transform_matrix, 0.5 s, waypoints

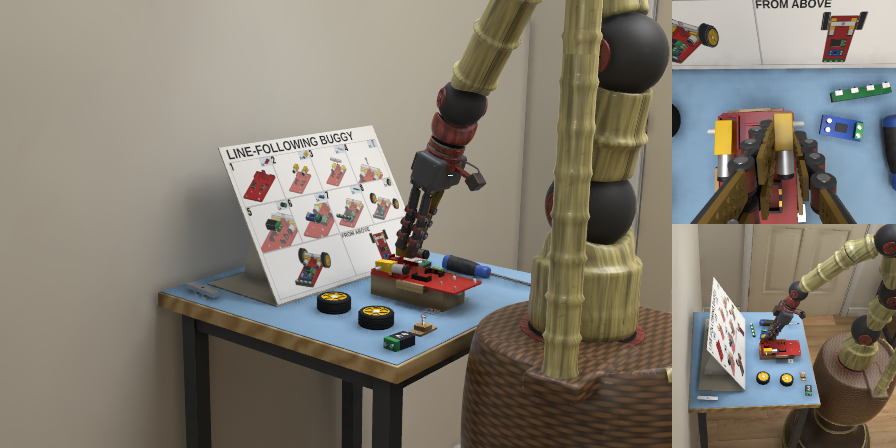R 419 -108 94, 34 0 -94, -1 -100 -1, 18. Camera -536 1262 534, 62 -75 -24, -77 -64 1
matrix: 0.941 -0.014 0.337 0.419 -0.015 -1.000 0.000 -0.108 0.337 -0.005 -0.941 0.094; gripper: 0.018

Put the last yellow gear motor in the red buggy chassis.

matrix: 0.941 -0.014 0.337 0.419 -0.014 -1.000 0.000 -0.108 0.337 -0.004 -0.941 0.089; gripper: 0.010
